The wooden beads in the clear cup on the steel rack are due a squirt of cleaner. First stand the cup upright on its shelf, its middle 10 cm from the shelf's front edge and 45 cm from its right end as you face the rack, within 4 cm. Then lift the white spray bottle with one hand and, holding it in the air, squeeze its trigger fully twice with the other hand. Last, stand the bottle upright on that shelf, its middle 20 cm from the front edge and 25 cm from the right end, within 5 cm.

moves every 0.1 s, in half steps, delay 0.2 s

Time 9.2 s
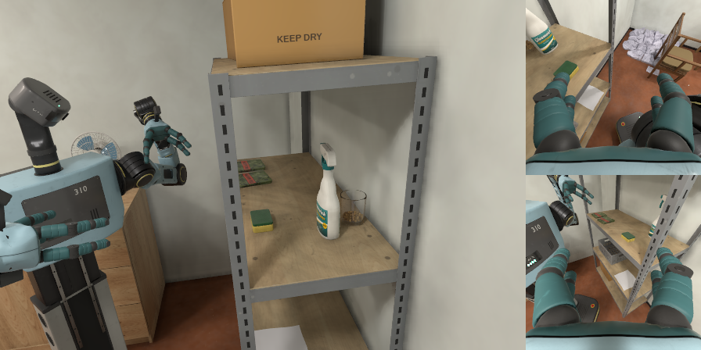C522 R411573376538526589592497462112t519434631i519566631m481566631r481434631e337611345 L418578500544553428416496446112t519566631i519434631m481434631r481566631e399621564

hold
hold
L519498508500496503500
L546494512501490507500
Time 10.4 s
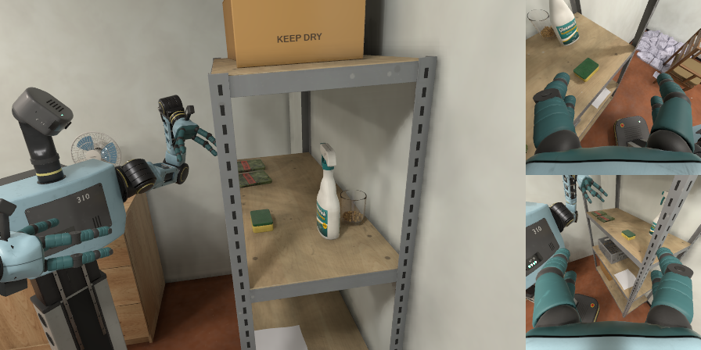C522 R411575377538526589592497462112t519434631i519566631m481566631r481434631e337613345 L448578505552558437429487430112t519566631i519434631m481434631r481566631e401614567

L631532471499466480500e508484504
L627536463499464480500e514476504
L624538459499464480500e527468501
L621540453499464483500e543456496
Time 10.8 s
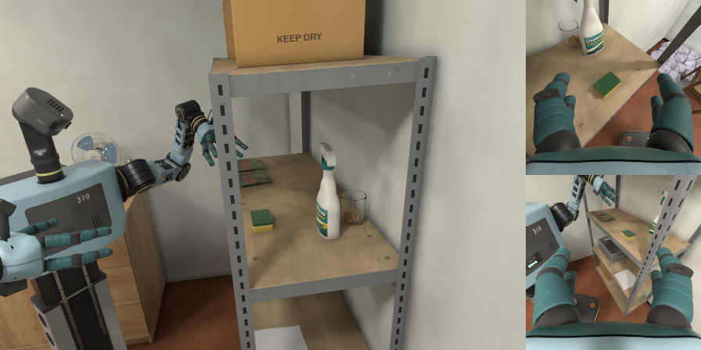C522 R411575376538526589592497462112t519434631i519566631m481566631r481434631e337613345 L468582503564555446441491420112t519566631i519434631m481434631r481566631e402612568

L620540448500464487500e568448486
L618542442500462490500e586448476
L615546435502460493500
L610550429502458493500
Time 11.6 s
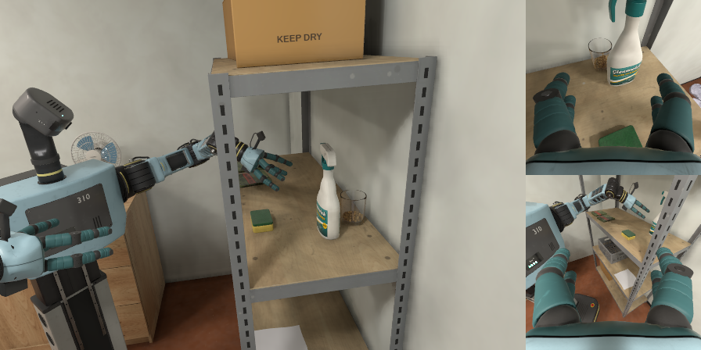C522 R411575376538526589592497462112t519434631i519566631m481566631r481434631e337613345 L511598484586548483482498402112t519566631i519434631m481434631r481566631e432595557

L524558434501476479500
L514548447500482482500
L506532467500488487500
hold
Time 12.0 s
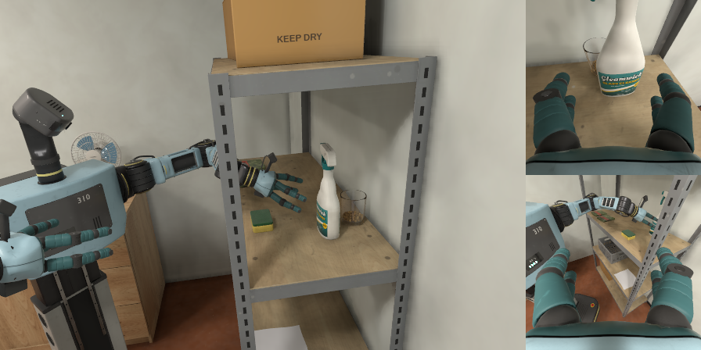C522 R411576376538526589592497462112t519434631i519566631m481566631r481434631e337614345 L519609473592539500500500400112t519566631i519434631m481434631r481566631e444593544

hold
hold
hold
hold
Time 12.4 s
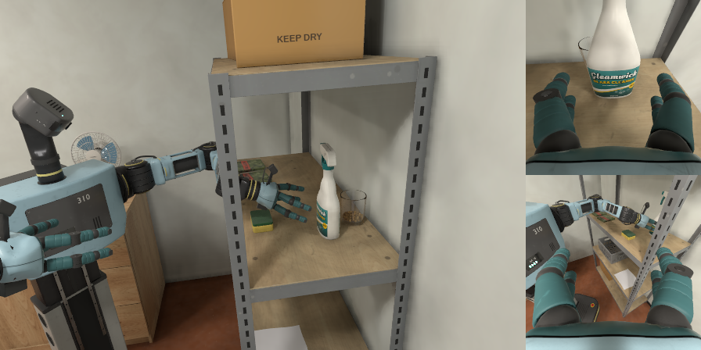C522 R411575376538526589592497462112t519434631i519566631m481566631r481434631e337614345 L520612470593535503504500400112t519566631i519434631m481434631r481566631e446594541

hold
hold
hold
L496496501
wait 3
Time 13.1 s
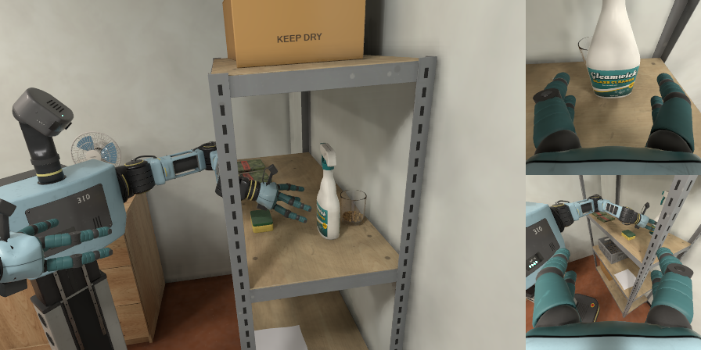C522 R411575376538526589592497462112t519434631i519566631m481566631r481434631e337614345 L520612470593535503503500400112t519566631i519434631m481434631r481566631e446594541

hold
Lt500505498i500495498m500495498r500505498
Lt500514493i500486493m500486493r500514493
Lt500523486i500477486m500477486r500523486
Lt500522484i500477484m500477484r500523484
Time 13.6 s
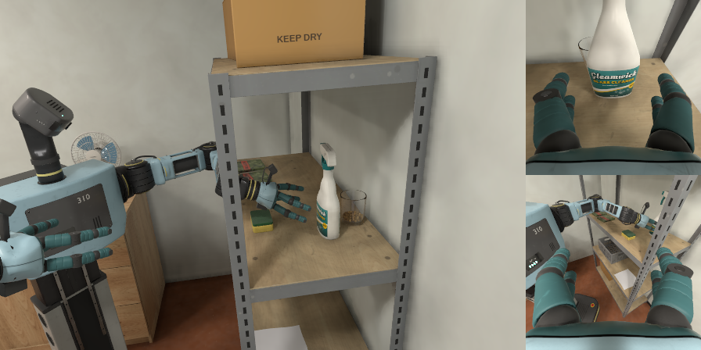C522 R411575376538526589592497462112t519434631i519566631m481566631r481434631e337614345 L520612470593535503503500400112t519572629i519429629m481429629r481571629e446594541

Lt500515488i500483487m500483487r500517487
Lt500507494
hold
Li500499499m500499499r500501499
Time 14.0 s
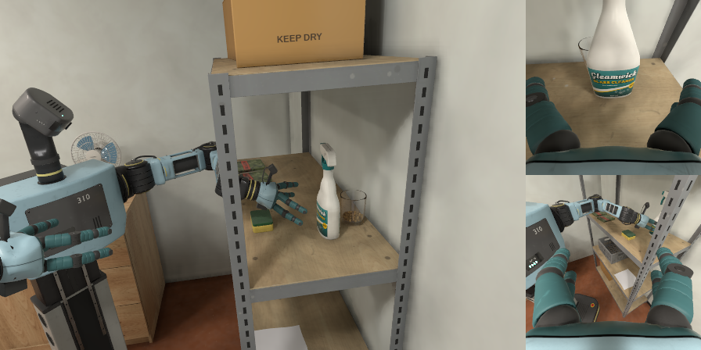C522 R411575376538526589592497462112t519434631i519566631m481566631r481434631e337614345 L520612470593535503503500400112t519593614i519407614m481407614r481593614e446594541

L501500502t500493505i500506505m500506505r500494505
L517506502t500486509i500513509m500513509r500487509
L538516502500498500500t500487509
L561524502t500494503i500510506m500510506r500490506
L577530502500498500500t500496502i500503501m500503501r500497501e518500468
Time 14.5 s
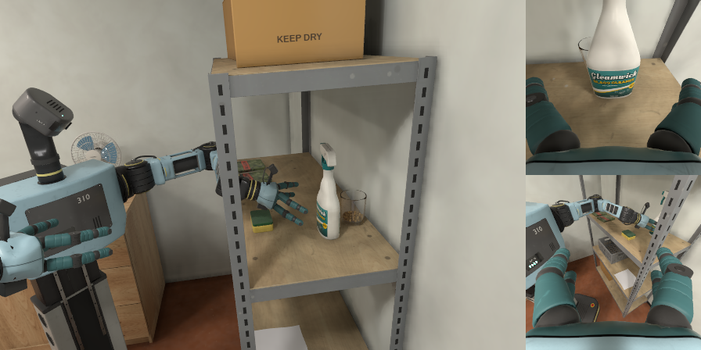C522 R411575376538526589592497462112t519434631i519566631m481566631r481434631e337614345 L521612470593535503504500400112t519585620i519413619m481413619r481587619e446594541

L579532502500498500500i500503501m500503501r500497501e519498466
L574530502500498500500t500497502
L561522502t500488506i500516507m500516507r500484507
L545516502t500497502i500507504m500507504r500493504
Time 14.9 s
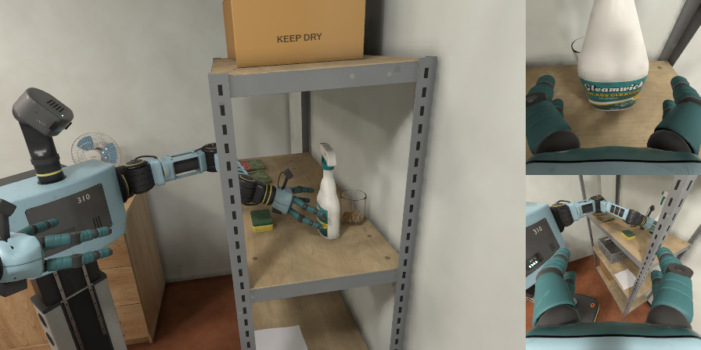C522 R411575376538526589592497462112t519434631i519566631m481566631r481434631e337613345 L532617470593536505505500400112t519580622i519419622m481419622r481581622e448594537

L527508501t500503498i500498499m500498499r500502499
L511504501500500500500i500493497m500493497r500507497
Lt500504498
hold
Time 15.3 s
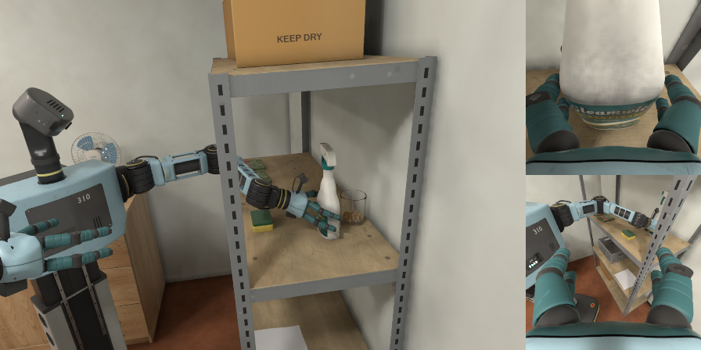C522 R411575376538526589592497462112t519434631i519566631m481566631r481434631e337614345 L541620470593536505506500400112t519575625i519427626m481427626r481573626e451594533

hold
hold
Lt500489507i500512507m500512507r500488507
Lt500488508
Lt500488506i500512506m500512506r500488506
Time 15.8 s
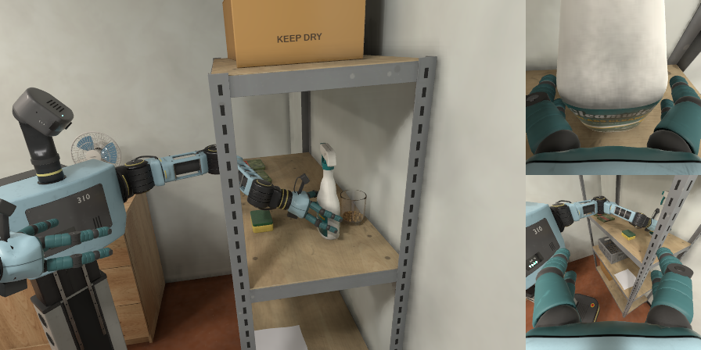C522 R411575376538526589592497462112t519434631i519566631m481566631r481434631e337614345 L542621470593536506506500400112t519579623i519422624m481422624r481578624e451594533

Lt500487503i500511503m500511503r500489503
Lt500488501i500510502m500510502r500490502
Lt500490500i500502501m500514501r500486501
Lt500503500m500506500r500488500
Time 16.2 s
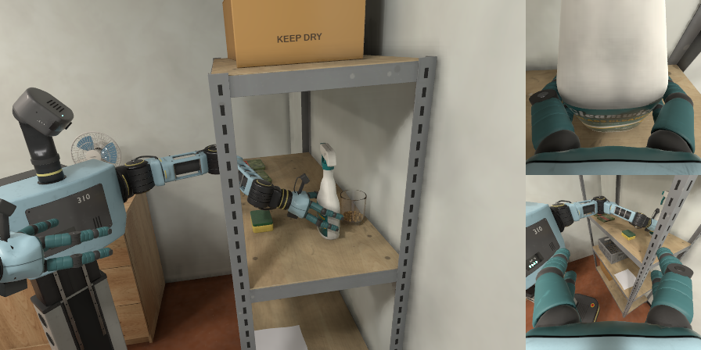C522 R411575376538526589592497462112t519434631i519566631m481566631r481434631e337614345 L542621471593536506506500400108t519561631i519437630m481438631r481562631e451594533

Lt500493502i500514504m500510503r500491503
Lt500476502i500541503m500533503r500470503
Lt500460500i500561496m500555497r500448497
Lt500458498i500563492m500561492r500439492
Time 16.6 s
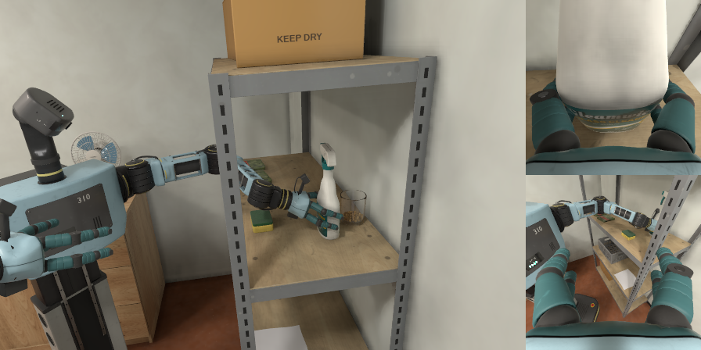C522 R411575377538526589592497462112t519434631i519566631m481566631r481434631e337614345 L542621471593536506506500400102t519558631i519440631m481442631r481558631e451594533

Lr500439491
Lm500560491
Li500559492
hold
hold
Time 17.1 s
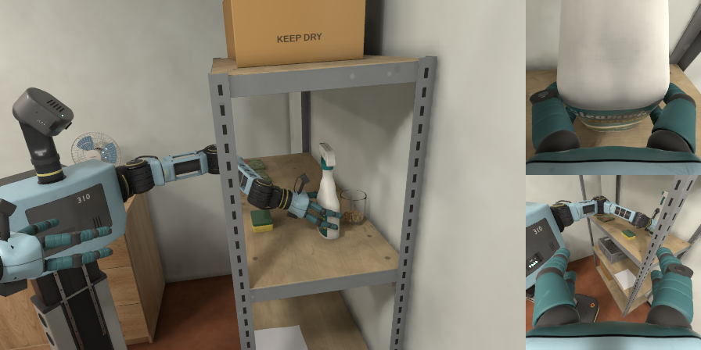C522 R411575377538526589592497462112t519434631i519566631m481566631r481434631e337614345 L542621471593537506506500400097t519556631i519443631m481443631r481557631e451594533

L495480494
L493462485
L486450460499502498500
L474450436
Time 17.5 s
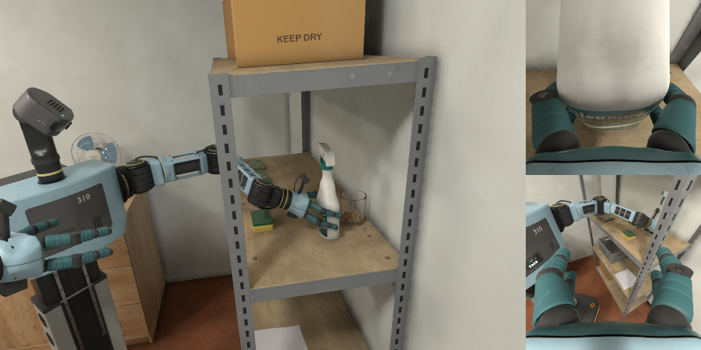C522 R411576377538526589592497462112t519434631i519566631m481566631r481434631e337614345 L542620470593537505506500400097t519556631i519443631m481443631r481557631e451594533

L465462415499504498500
L463482407
L466506414500504500500
L473522429
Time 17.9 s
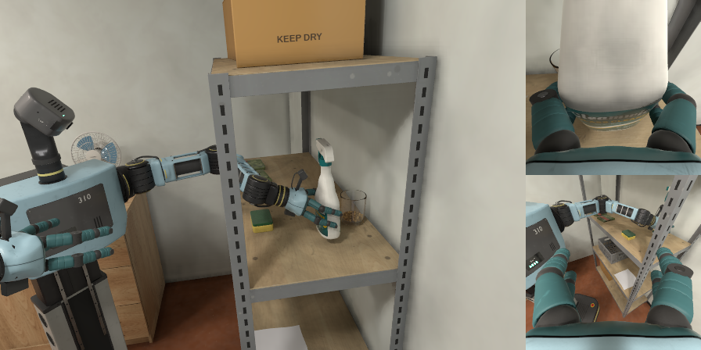C522 R411575377538526589592497462112t519434631i519566631m481566631r481434631e337614345 L539614460593536504505500400096t518556631i519443631m481443631r481557632e453592528

L481532454
L487532475
L490522490
hold
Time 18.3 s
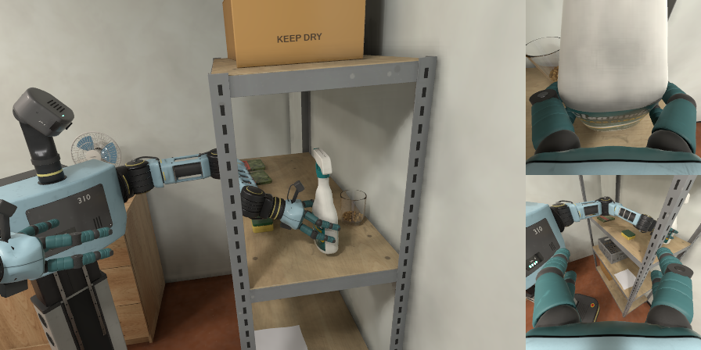C522 R411576376538526589592497462112t519434631i519566631m481566631r481434631e337614345 L536618448593536503503500400096t518556631i519444631m481443631r481557632e456593519

hold
L494498499
hold
hold
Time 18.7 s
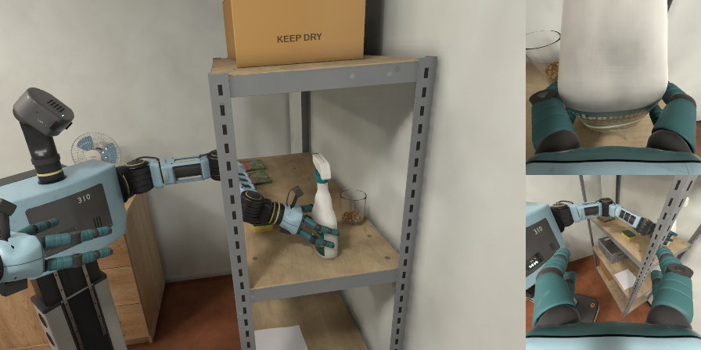C522 R411575377538526589592497462112t519434631i519566631m481566631r481434631e337614345 L535620448593536503503500400096t518556631i519444631m481443631r481557632e456594518

L497502500t500479502i500530502m500531502r500468502
Lt500501500i500501500m500501500r500501500
Lt500502500i500498500m500498500r500502500
Lt500503500i500497500m500496500r500504500
Lt500509500i500492500m500491499r500509499
Lt500515497i500486496m500485495r500516495
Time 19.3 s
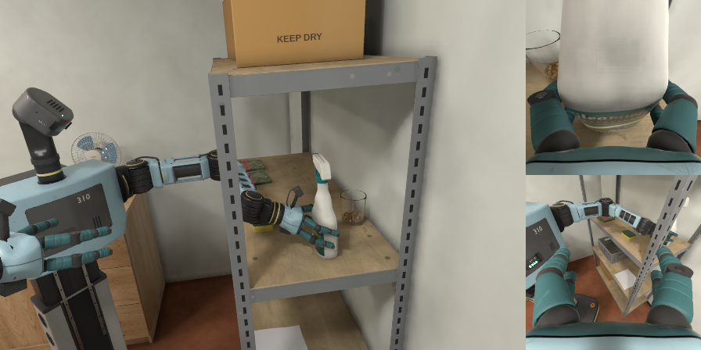C522 R411575376538526589592497462112t519434631i519566631m481566631r481434631e337614345 L535620448593537503503500400104t518560630i519440630m481440631r481560631e456594518

Li500486495m500489496r500510497
Lt500504498i500492497m500495498
Li500499500
Li500503501
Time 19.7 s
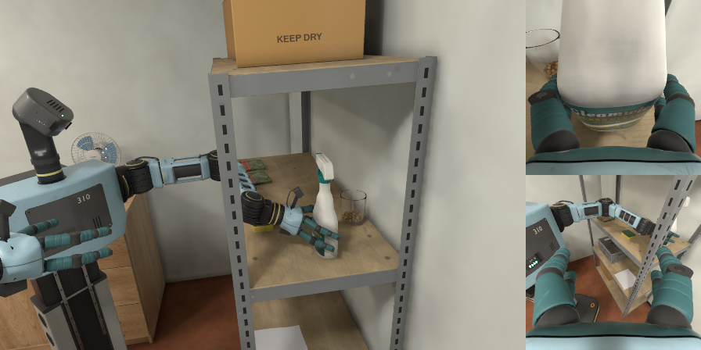C522 R411576376538526589592497462112t519434631i519566631m481566631r481434631e337614345 L535621447593536503503500400112t518574628i519426627m481428627r481572628e456594518

Lr500499500
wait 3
L486492501
L467484501e498488504
L444472501
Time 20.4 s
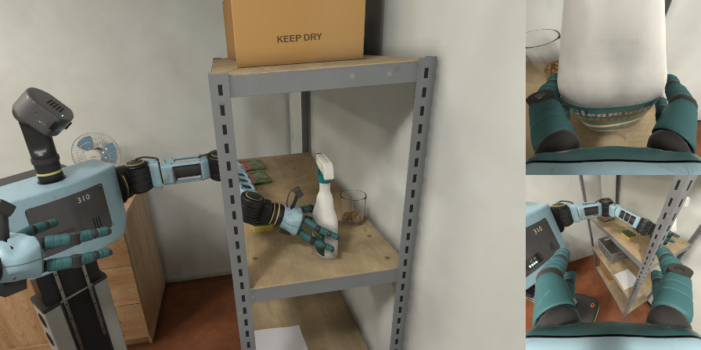C522 R411575376538526589592497462112t519434631i519566631m481566631r481434631e337614345 L535621447593536503503500400112t518572628i519428628m481428628r481572628e456594518

L423462504
L411454518501502504500
L409446541503506510500
L419444571504508517500
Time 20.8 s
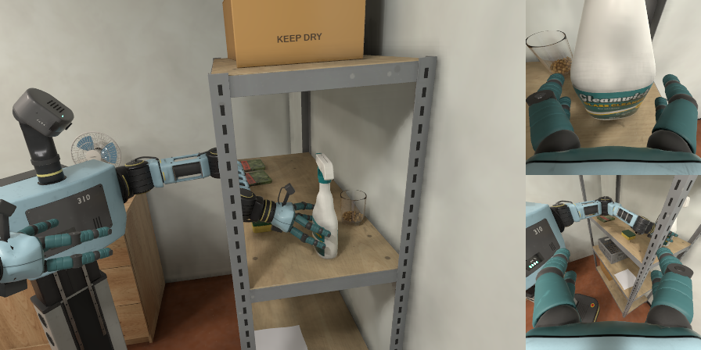C522 R411575376538526589592497462112t519434631i519566631m481566631r481434631e337614345 L528617447593536502503500400112t518572628i519428628m481428628r481571628e455593520

L435444594502510522500
L459450611502512524500
L485458621503514526500
L517470623504514527500
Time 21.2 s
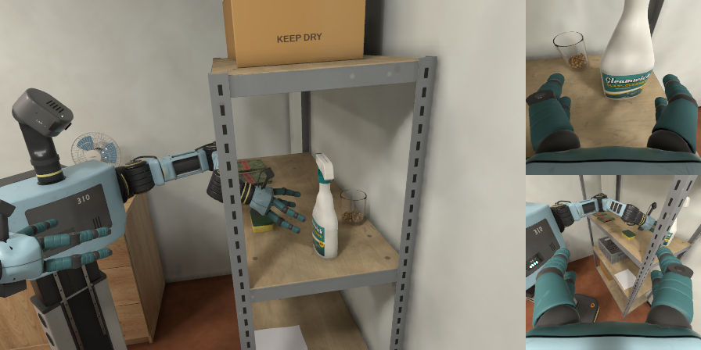C522 R411575376538526589592497462112t519434631i519566631m481566631r481434631e337614345 L513608458589545498497501400112t518572628i519428628m481428628r481572628e448591537

L545480618503514526500
L570490605503512526500
L590496589503512526500
L604504567505514525500
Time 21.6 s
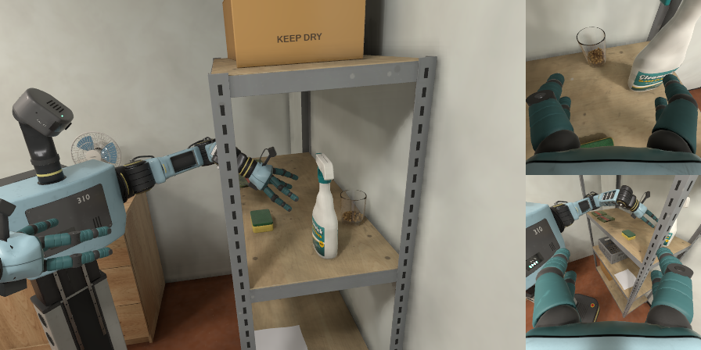C522 R411575377538526589592497462112t519434631i519566631m481566631r481434631e337614345 L516604478581558492489502401112t518572628i519428628m481428628r481572628e439592550

L611508541503514523500
L609510520502512522500e546478439
L599510504502510519500e549472427
L584508496501508514500
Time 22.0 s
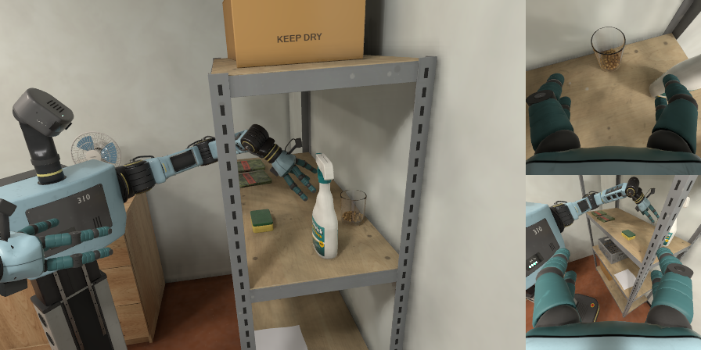C522 R411575377538526589592497462112t519434631i519566631m481566631r481434631e337614345 L531605488572568488482502402112t518572628i519428628m481428628r481572628e441591547

L568504491502506509500
L546502491502504506500
L525502493
hold
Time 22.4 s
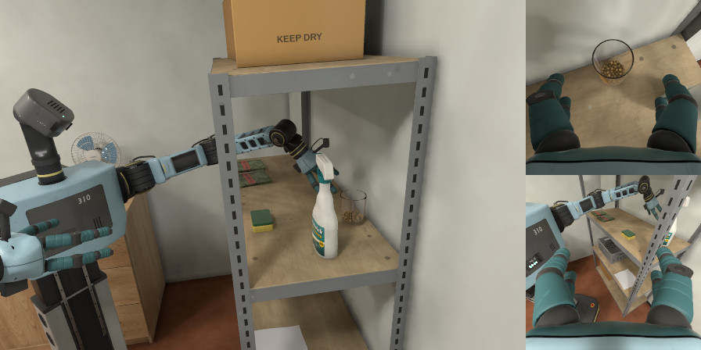C522 R411576376538526589592497462112t519434631i519566631m481566631r481434631e337614345 L548607488563576484476500403112t518572628i519428628m481428628r481572628e450587534

L499498498
hold
hold
L497498500
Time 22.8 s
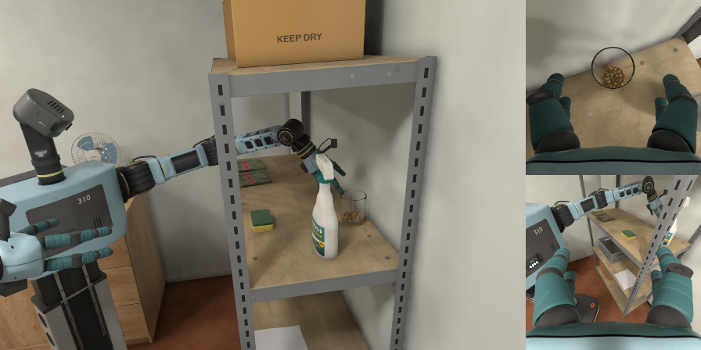C522 R411575377538526589592497462112t519434631i519566631m481566631r481434631e337614345 L550607488562577484475500403112t518572628i519428628m481428628r481572628e451586532

L499500498t500494503i500506503m500507503r500493503
L509512495t500488504i500512504m500513504r500487503
L521526494t500488503m500512503
L534542491i500508501r500493501
L541552487t500495500i500505500m500505500r500495500
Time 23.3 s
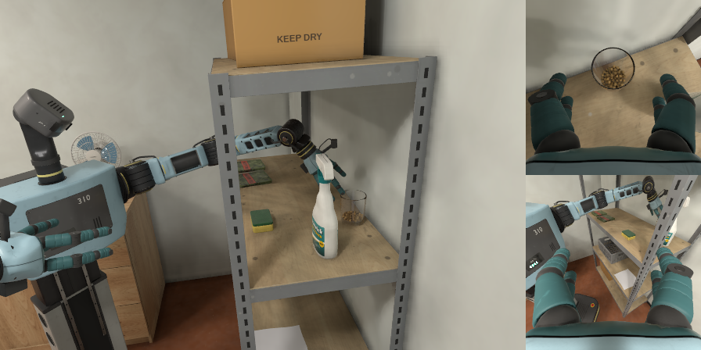C522 R411575377538526589592497462112t519434631i519566631m481566631r481434631e337614345 L551608487562577484475500403112t518564631i519435631m481436631r481564631e451587530

L541554487t500496500i500504500m500505500r500496500
L538550487t500497501i500505501m500505501r500495501
L531540490t500485502i500523502m500523502r500477502
L522530492t500495500i500508501m500508501r500492501
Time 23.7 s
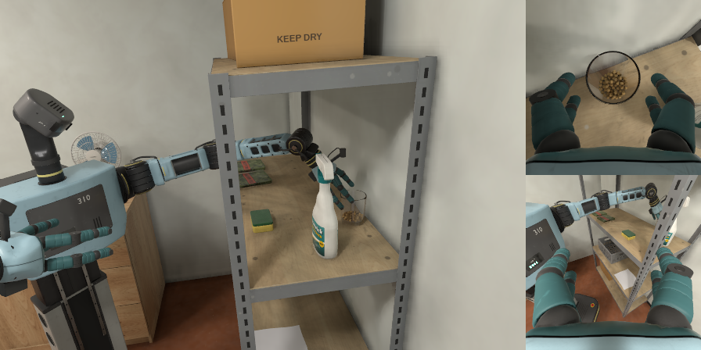C522 R411575376538526589592497462112t519434631i519566631m481566631r481434631e337614345 L557616486562577484475500403099t518557631i519442631m481442631r481557631e454588525

L512518496t500486500i500521501m500521500r500479500
Lt500508498i500490498m500489498r500511498
Lm500486498r500513498
Lt500510499i500485497m500483497r500515498
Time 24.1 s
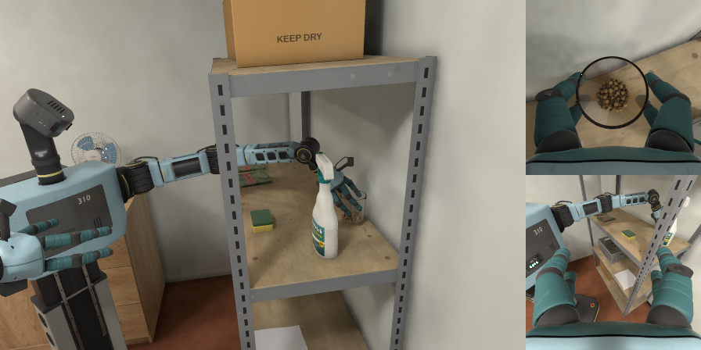C522 R411575377538526589592497462112t519434631i519566631m481566631r481434631e337614345 L562622484562577484475500403075t519547632i519456633m481456633r481543633e456589519

Li500493499m500493499r500507499
Lm500499500
hold
Li500501500
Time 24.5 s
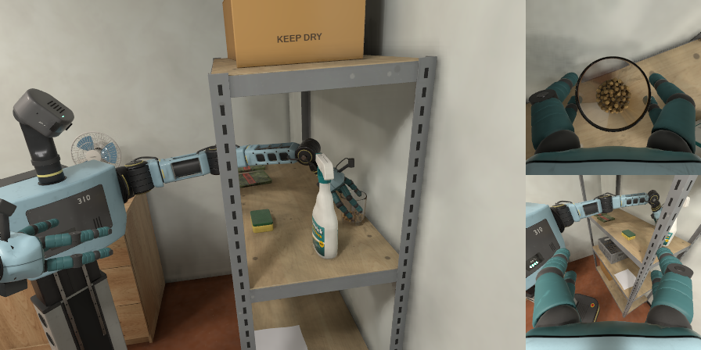C522 R411576376538526589592497462112t519434631i519566631m481566631r481434631e337614345 L562622484562577484475500403095t519556631i519444631m481443631r481556631e456590518

L494494499m500501500r500499500
hold
hold
hold
Lt500494500i500506500m500506500r500494500
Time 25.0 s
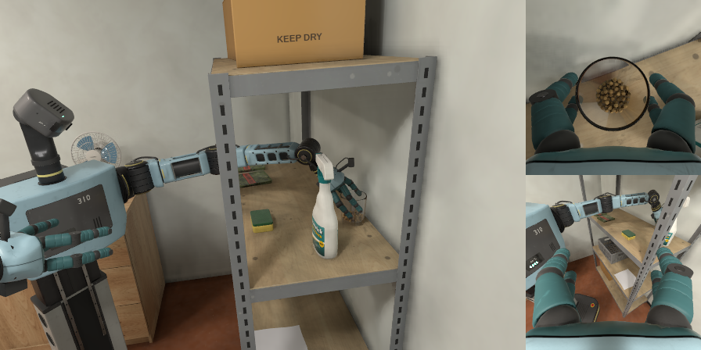C522 R411575376538526589592497462112t519434631i519566631m481566631r481434631e337614345 L562622484562577484475500403095t519556631i519445631m481444631r481555631e456590518

Lt500488500i500512500m500512500r500488500
Lt500488500i500512500m500512500r500488500
Lt500489500i500511500m500511500r500489500
Lt500489500i500511500m500511500r500489500
Lt500497500i500505500m500505500r500495500
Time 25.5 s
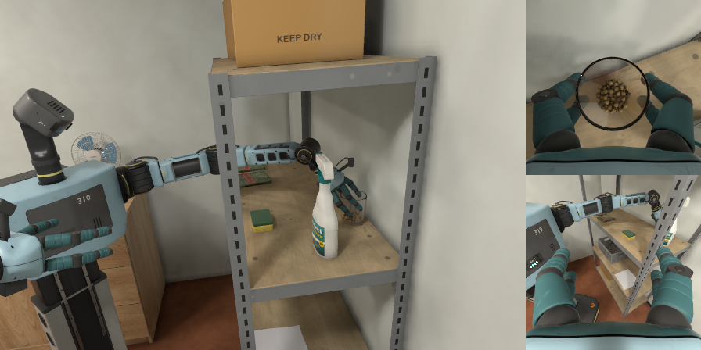C522 R411575377538526589592497462112t519434631i519566631m481566631r481434631e337614345 L562622484562577484475500403070t519543631i519457631m481456631r481543631e456590518

Lt500485498i500526496m500526496r500475496
Lt500472494i500545487m500546487r500455487
Lt500465490i500553479m500554479r500447479
Lm500554479
Lt500468491
